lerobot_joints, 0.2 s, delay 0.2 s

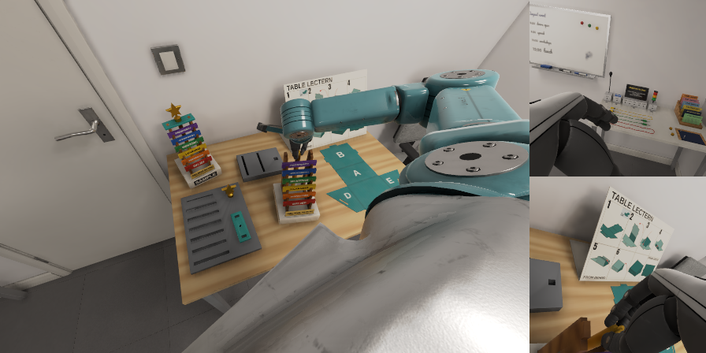R joints 57 78 -73 125 40 -96 120, 370 -440 1023, 1 1 -100, 33 -94 0, 8, tips 14 35 124, 21 56 125, 4 60 125. L joints 26 119 -5 138 -118 89 -22, 381 484 1345, 75 14 -64, 15 -99 -4, 96, tips 15 12 123, 21 -106 124, 4 -106 125. Torso joints 428. Base. Head -42 51. Camera 91 -51 1479, 47 -42 -77, -67 -75 0
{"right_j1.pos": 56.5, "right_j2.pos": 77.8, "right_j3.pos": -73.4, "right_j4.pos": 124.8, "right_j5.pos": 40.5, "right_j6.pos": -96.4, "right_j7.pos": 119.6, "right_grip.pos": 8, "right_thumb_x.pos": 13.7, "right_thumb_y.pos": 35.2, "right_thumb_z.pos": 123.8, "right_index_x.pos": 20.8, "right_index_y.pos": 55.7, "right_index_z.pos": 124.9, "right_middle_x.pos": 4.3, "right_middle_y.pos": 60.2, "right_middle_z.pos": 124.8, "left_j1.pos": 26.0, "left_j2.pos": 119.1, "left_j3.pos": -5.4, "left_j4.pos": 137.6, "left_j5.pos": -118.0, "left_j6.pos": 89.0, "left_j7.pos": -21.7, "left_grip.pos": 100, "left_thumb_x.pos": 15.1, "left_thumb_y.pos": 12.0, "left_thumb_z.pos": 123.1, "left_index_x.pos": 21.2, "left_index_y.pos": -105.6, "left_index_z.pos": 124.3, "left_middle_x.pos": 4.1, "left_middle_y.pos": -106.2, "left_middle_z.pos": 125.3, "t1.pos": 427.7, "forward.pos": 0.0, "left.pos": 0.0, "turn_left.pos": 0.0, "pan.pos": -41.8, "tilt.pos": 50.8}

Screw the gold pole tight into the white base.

{"right_j1.pos": 56.9, "right_j2.pos": 68.7, "right_j3.pos": -69.1, "right_j4.pos": 115.3, "right_j5.pos": 49.8, "right_j6.pos": -113.1, "right_j7.pos": 140.0, "right_grip.pos": 0, "right_thumb_x.pos": 14.6, "right_thumb_y.pos": 37.0, "right_thumb_z.pos": 123.0, "right_index_x.pos": 20.8, "right_index_y.pos": 53.7, "right_index_z.pos": 123.6, "right_middle_x.pos": 4.2, "right_middle_y.pos": 59.2, "right_middle_z.pos": 124.6, "left_j1.pos": 26.6, "left_j2.pos": 119.0, "left_j3.pos": -5.8, "left_j4.pos": 137.8, "left_j5.pos": -118.0, "left_j6.pos": 89.0, "left_j7.pos": -21.8, "left_grip.pos": 100, "left_thumb_x.pos": 15.1, "left_thumb_y.pos": 11.9, "left_thumb_z.pos": 123.1, "left_index_x.pos": 21.2, "left_index_y.pos": -105.6, "left_index_z.pos": 124.3, "left_middle_x.pos": 4.1, "left_middle_y.pos": -106.1, "left_middle_z.pos": 125.3, "t1.pos": 427.8, "forward.pos": 0.0, "left.pos": 0.0, "turn_left.pos": 0.0, "pan.pos": -41.8, "tilt.pos": 50.8}
